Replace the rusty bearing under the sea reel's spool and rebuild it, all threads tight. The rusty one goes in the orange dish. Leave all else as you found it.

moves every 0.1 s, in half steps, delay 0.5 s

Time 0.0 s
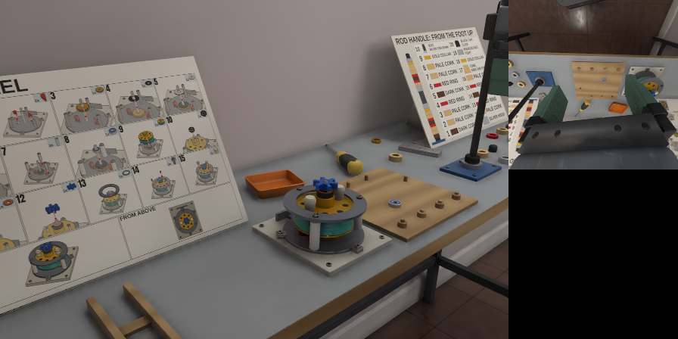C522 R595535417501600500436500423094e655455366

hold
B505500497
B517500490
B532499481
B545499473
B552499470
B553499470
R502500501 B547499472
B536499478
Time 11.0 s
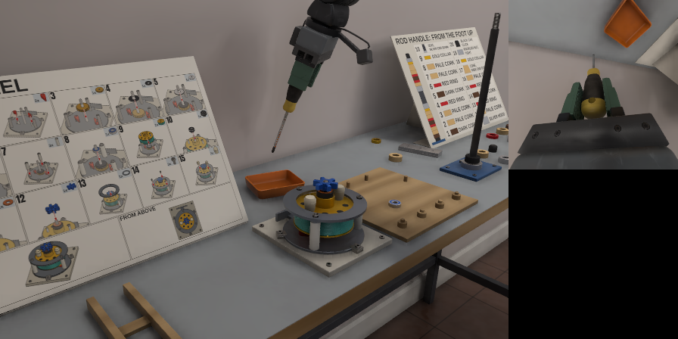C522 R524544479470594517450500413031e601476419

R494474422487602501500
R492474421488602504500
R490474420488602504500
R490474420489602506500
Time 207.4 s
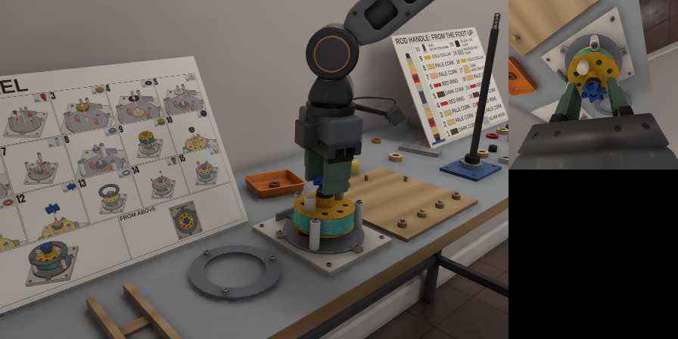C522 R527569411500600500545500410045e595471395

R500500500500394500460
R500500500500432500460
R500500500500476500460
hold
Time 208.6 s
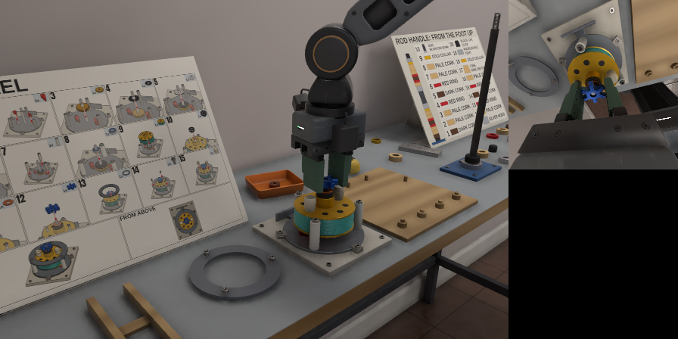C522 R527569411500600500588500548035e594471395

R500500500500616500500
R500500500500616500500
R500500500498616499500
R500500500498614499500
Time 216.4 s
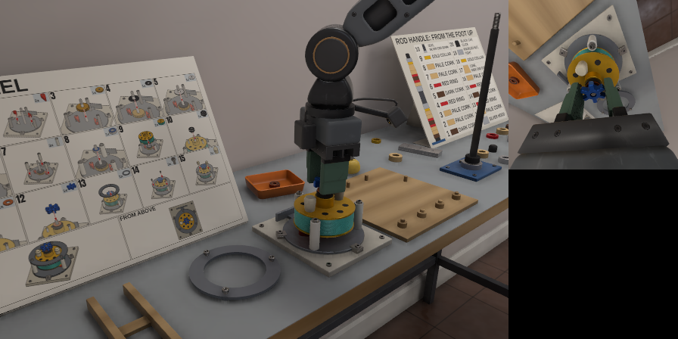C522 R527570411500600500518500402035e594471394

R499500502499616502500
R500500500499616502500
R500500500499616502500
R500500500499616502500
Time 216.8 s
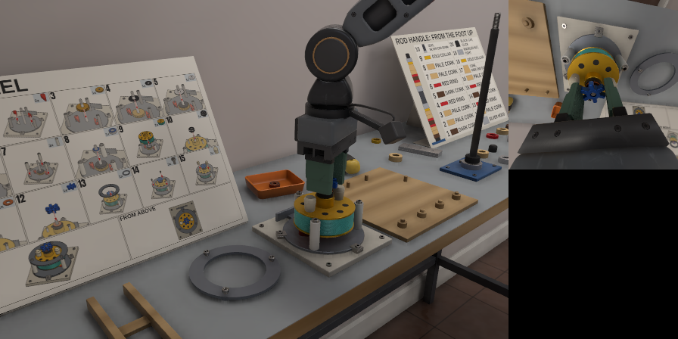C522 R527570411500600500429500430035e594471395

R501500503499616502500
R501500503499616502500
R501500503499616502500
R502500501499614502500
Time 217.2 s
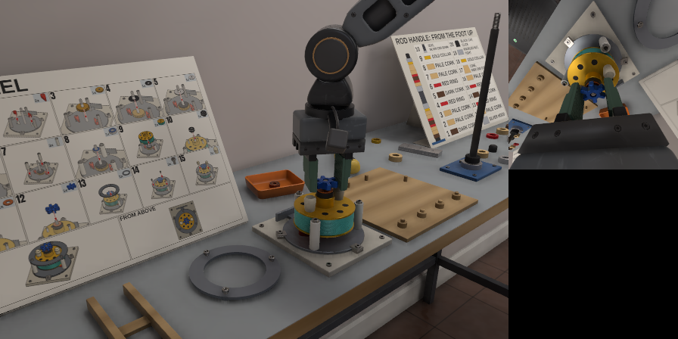C522 R527570411500600500400500499035e594471394

R502500501500614500500
R502500501500590500500
R502500501500544500500
hold
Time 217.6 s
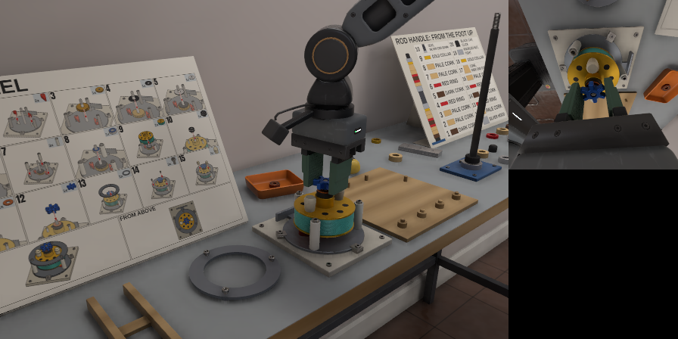C522 R527570411500600500444500583035e594471395

hold
R502500501500500500510
hold
hold
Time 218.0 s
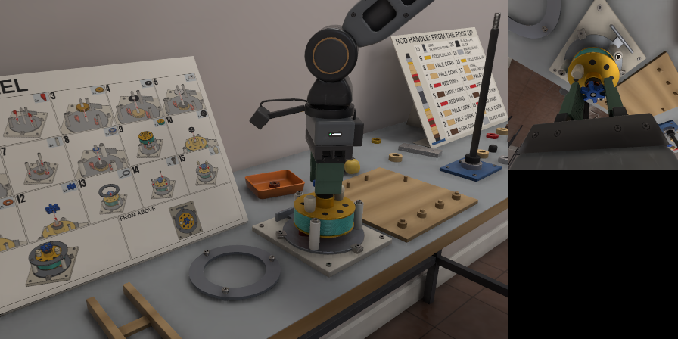C522 R527570411500600500501500600035e594471395

hold
R500498500500490500500
R500498500500450500500
R500500500500408500500
R500500500500390500500
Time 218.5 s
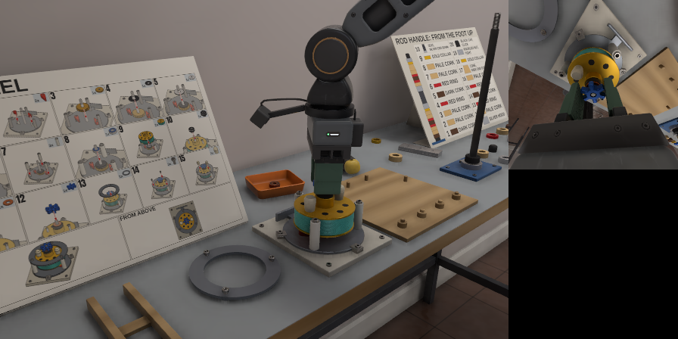C522 R527570411500600500504500600043e594471395

R500500500500386500500
R500500500500384500500
R500500500500384500500
R500500500500384500500
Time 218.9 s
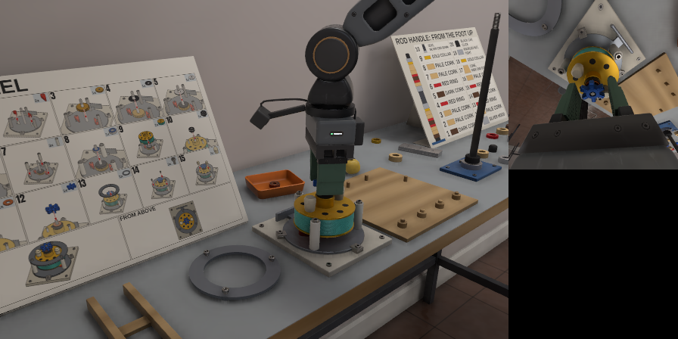C522 R527570411500600500478500598045e594471395

R500500500500384500500
R500500500500386500500
R500500500500386500500
R500500500500384500500
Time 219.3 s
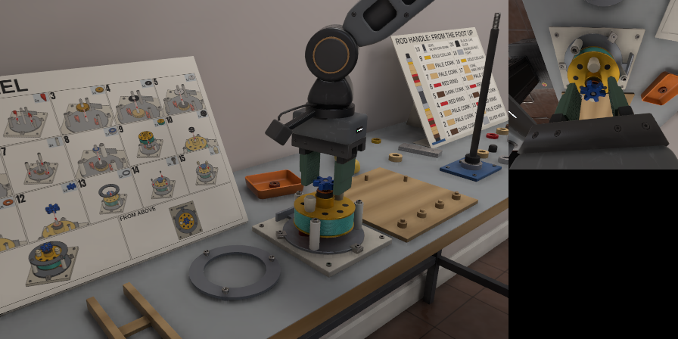C522 R527570411500600500411500546045e594471395

R500500500500384500500
R500500500500384500500
R500500500500384500500
R500500500500386500500
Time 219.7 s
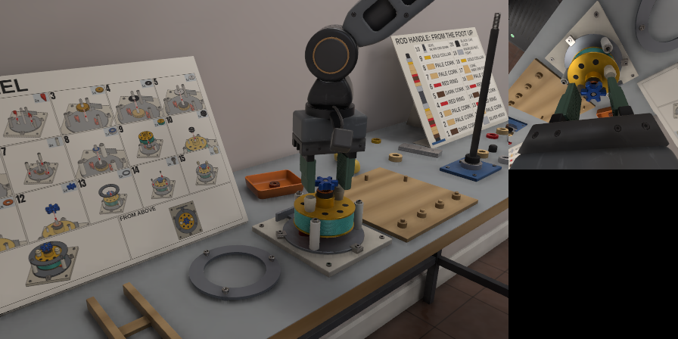C522 R527570411500600500408500462045e594471395

R500500500500386500500
R500500500500384500500
R500500500500384500500
R500500500502384501500
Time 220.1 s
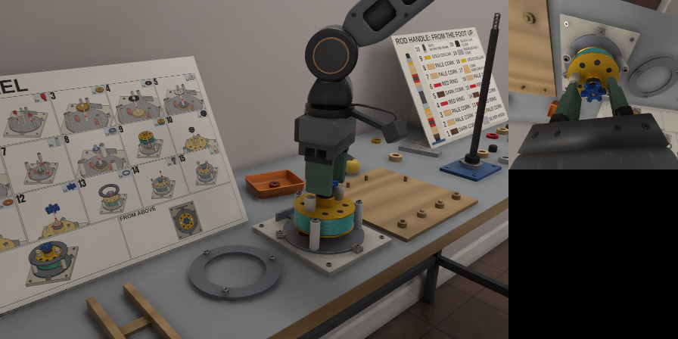C522 R527570411500600500470500405045e594471395

R500500500502384501500
R500498500500386500500
R499498502500386500500
R501500503500386500500
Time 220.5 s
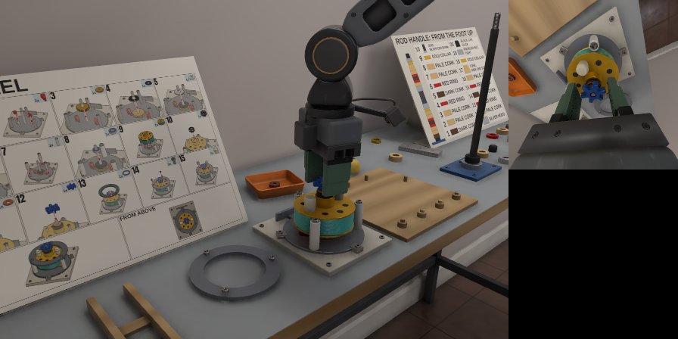C522 R527570411500600500554500416045e594471395

R502500501500392500460
R501500498500432500460
R500500500500476500460
hold
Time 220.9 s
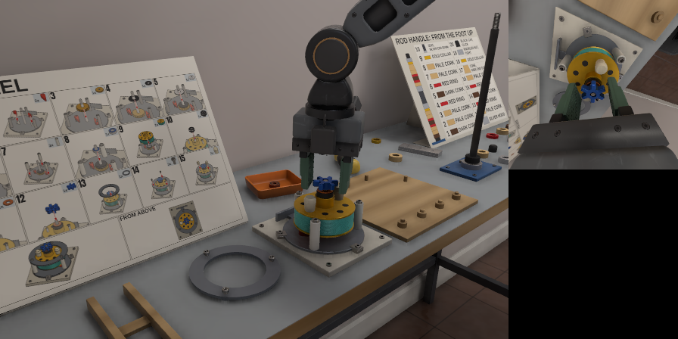C522 R527570411500600500597500476045e594471395

R500500500500500500461
hold
R500500500500508500500
R500500500500550500500
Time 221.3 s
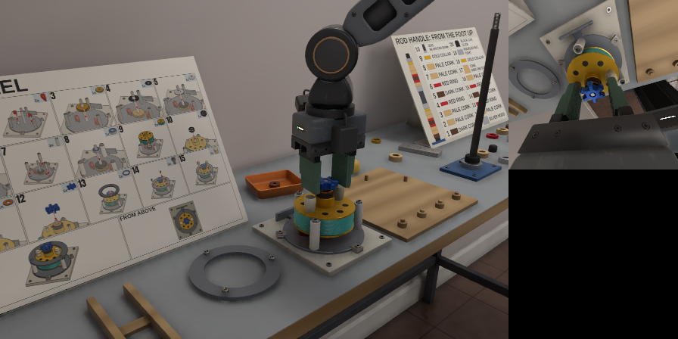C522 R527570411500600500588500548044e594471395

R502500501500592500500
R500500500500612500500
R500500500500616500500
R500500500500616500500
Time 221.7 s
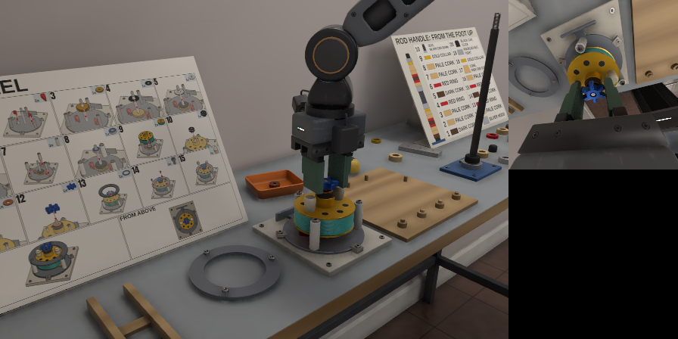C522 R527570411500600500588500547035e594471395

R500500500498614499500
R500500500497614501500
R500500500500616500500
R500500500500616500500
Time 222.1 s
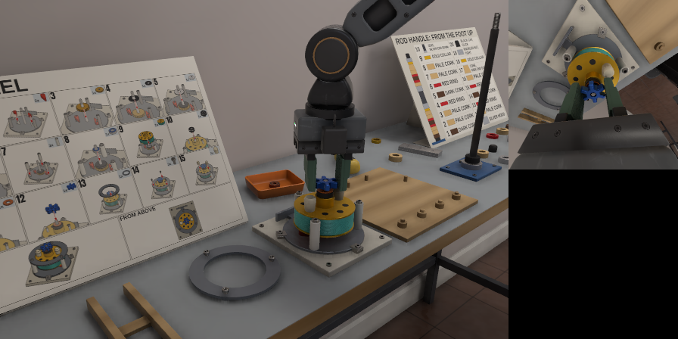C522 R527570411500600500598500481035e594471395

R500500500499616502500
R500500500498616499500
R500500500498616499500
R500500500499614502500
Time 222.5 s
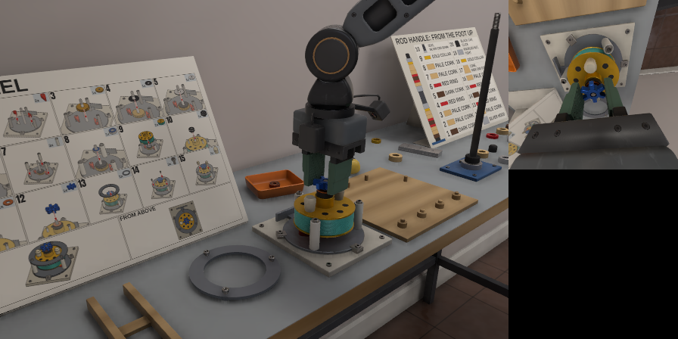C522 R527570411500600500549500413035e594471395

R500500500499614502500
R500500500497616501500
R499500502497616501500
R499500502499616502500
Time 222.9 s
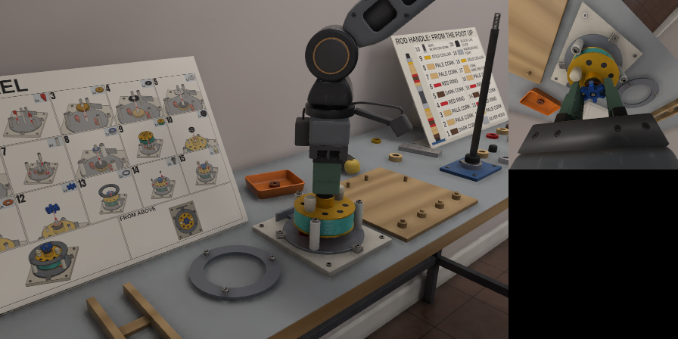C522 R527570411500600500465500406035e594471395

R500500500499616502500
R500500500499616502500
R502500501499616502500
R502500501499616502500
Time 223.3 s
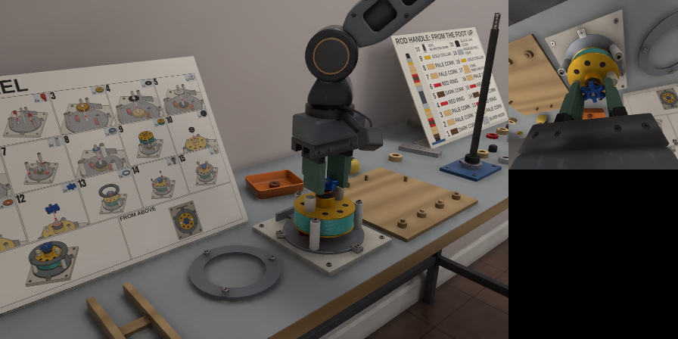C522 R527570411500600500410500457035e594471394

R502500501499616502500
R502500501499614502500
R502500501500606500500
R502500501500568500500
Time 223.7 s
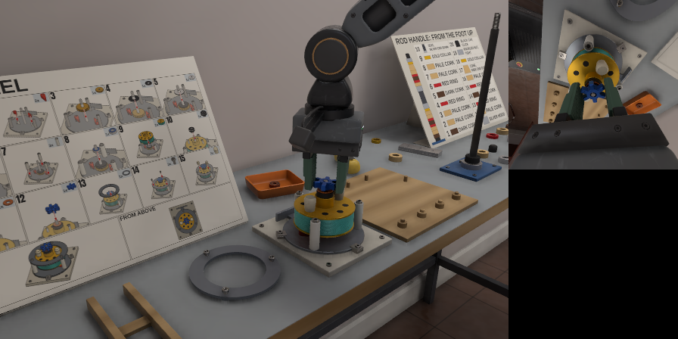C522 R527570411501600500414500551035e594471395

hold
R502500501500504500500
hold
hold
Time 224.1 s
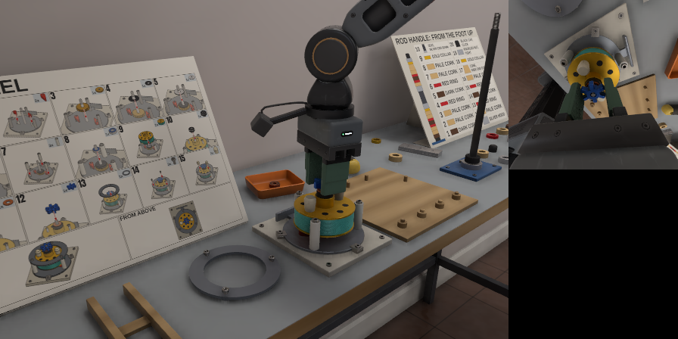C522 R527570411500600500473500596035e594471395

R502500501500498500510
hold
hold
hold
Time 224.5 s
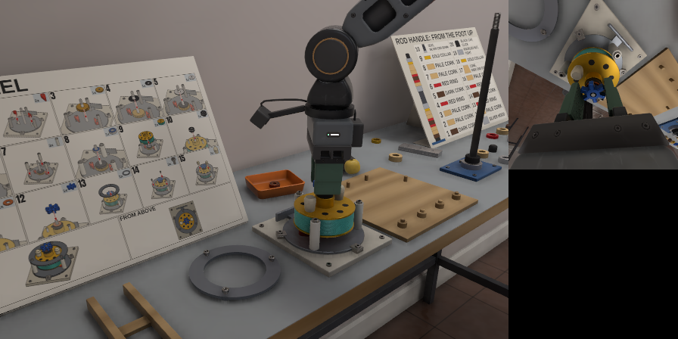C522 R527570411500600500503500600035e594471395

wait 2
R500500500500492500500
R500500500500454500500
R500500500500412500500
R500500500500392500500
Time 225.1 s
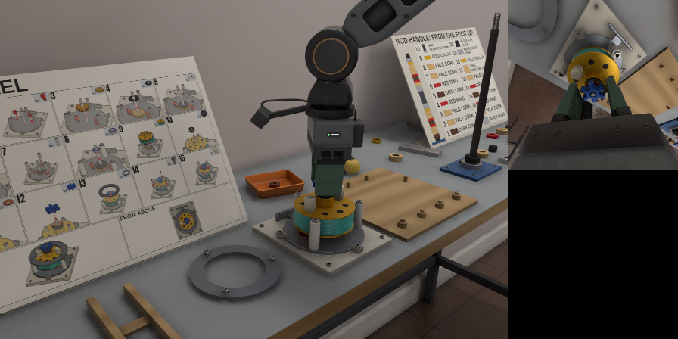C522 R527570411500600500503500600045e594471395

R500500500502390501500
R500500500502390501500
R500500500500390500500
R500500500500388500500
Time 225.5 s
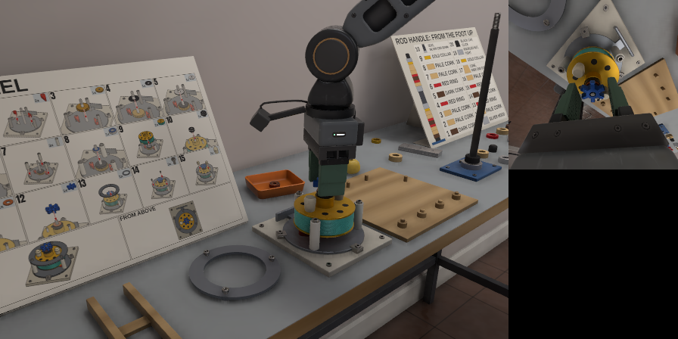C522 R527570411500600500469500595045e594471395

R500500500500390500500
R500498500500390500500
R500500500500388500500
R500500500500390500500
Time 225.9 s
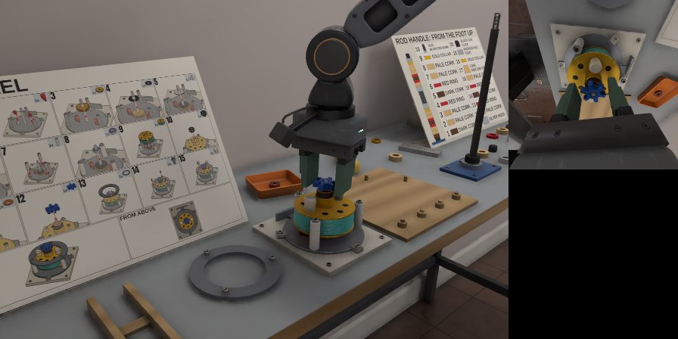C522 R527570411500600500409500541045e594471395

R500500500500390500500
R499500502500390500500
R500500500502390501500
R500500500502388501500
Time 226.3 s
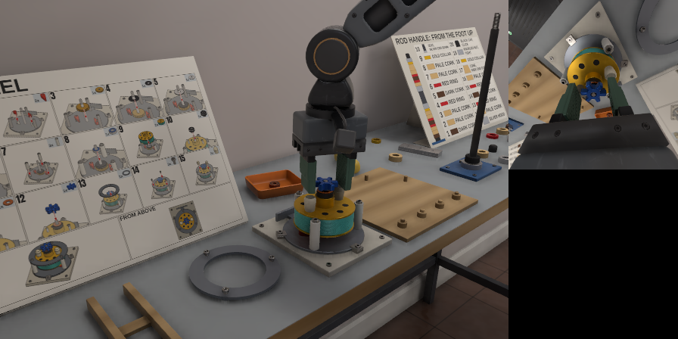C522 R527570411500600500405500469045e594471395

R500498500500388500500
R500500500500390500500
R500500500502390501500
R500500500502390501500
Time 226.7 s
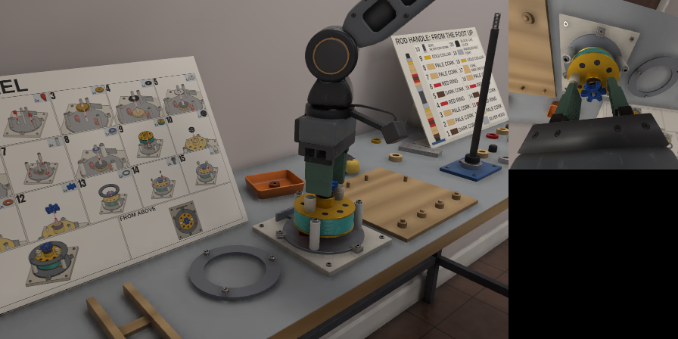C522 R527570411500600500459500409045e594471395

R500500500500396500460
R500500500500436500460
R500500500500478500460
hold
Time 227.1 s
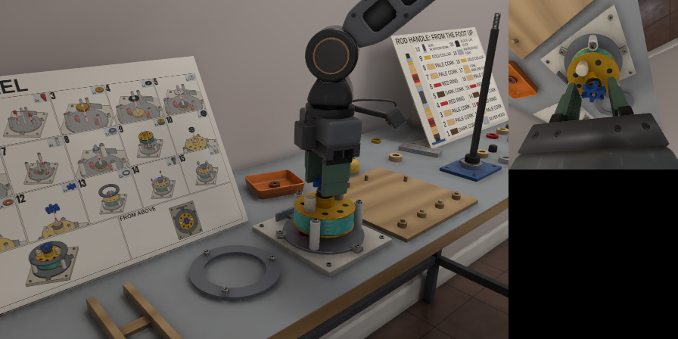C522 R527570411500600500550500413045e594471395

R502500501500500500461
hold
R500500500500508500500
R500500500500548500500
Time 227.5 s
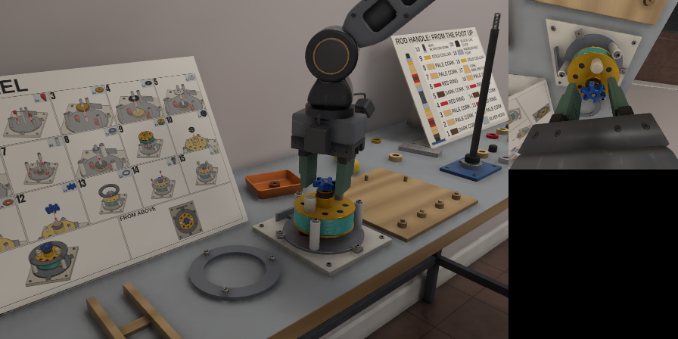C522 R527570411500600500585500448039e594471395

R500500500500590500500
R500500500500608500500
R500500500500610500500
R500500500498612499500
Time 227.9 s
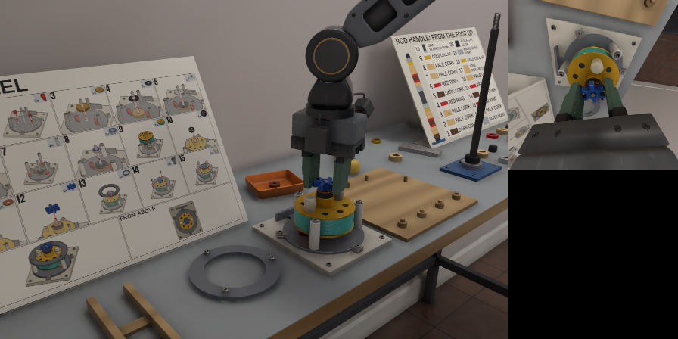C522 R527570411500600500584500446035e594471395

R500500500498614499500
R500500500498612499500
R500500500498612499500
R500500500497612501500
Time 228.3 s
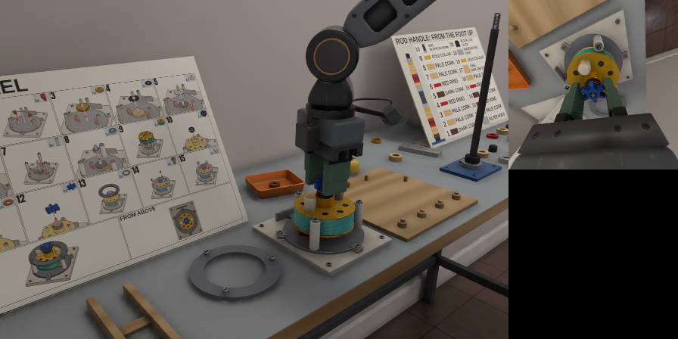C522 R527570411500600500525501403035e594471395

R500500500497612501500
R500500500497612501500
R500500500497612501500
R500500500499614502500
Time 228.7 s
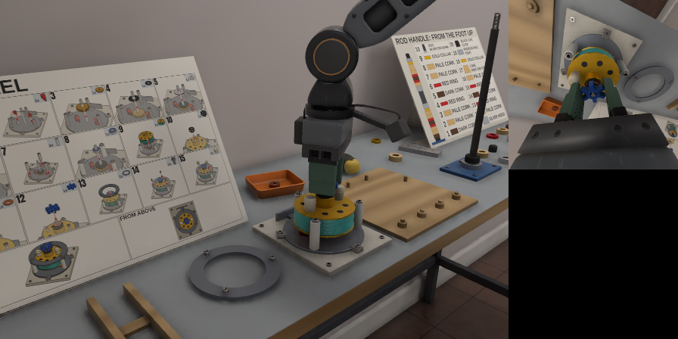C522 R527570411500600501453501412035e594471394

R500500500499614502500
R502500501499612502500
R502500501499612502500
R502500501499612502500
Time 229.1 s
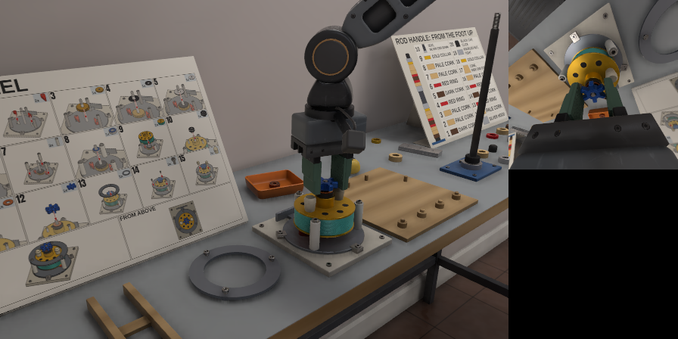C522 R527570411501600501403501477035e594471394

R502500501499606502500
R502500501501566503500
R500500500500528500500
R498500499500508500500
